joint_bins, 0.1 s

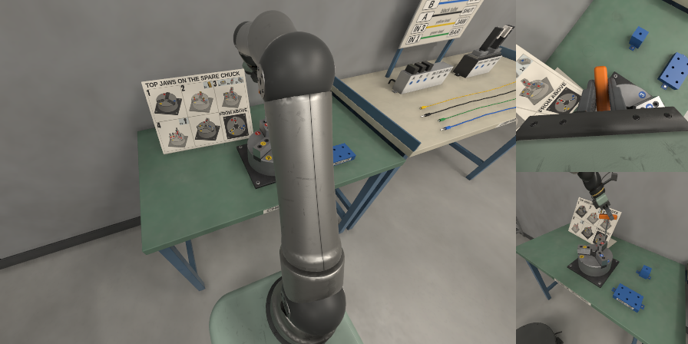R joints 5 27 -4 80 -30 49 58, 682 -178 1101, 38 -46 -80, -77 -63 0, 19. Torso joints 480. Camera 5 123 1487, 60 -23 -77, -36 -93 0

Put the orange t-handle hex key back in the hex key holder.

132 132 127 120 131 132 124 1 128
